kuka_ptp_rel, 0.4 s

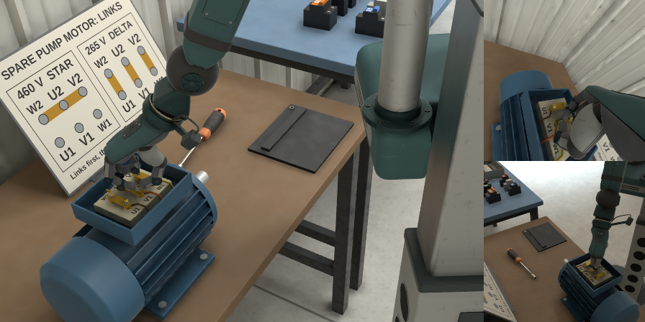R joints -93 43 111 -11 0, 13 560 209, 0 0 -100, -6 100 0, 0, tips 17 35 106, 19 55 108, 6 45 64. Torso joints 774. Base. Camera -720 336 868, 77 5 -64, 1 -100 -6

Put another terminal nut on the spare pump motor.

PTP_REL {A1 0.41, A2 -0.20, A3 0.94, A4 -1.11, A5 8.66}
GRIP(0.0)
SET_thumb({thumb_x -0.4, thumb_y -1.7, thumb_z 1.5})
SET_index({index_x -0.4, index_y 1.1, index_z 1.5})
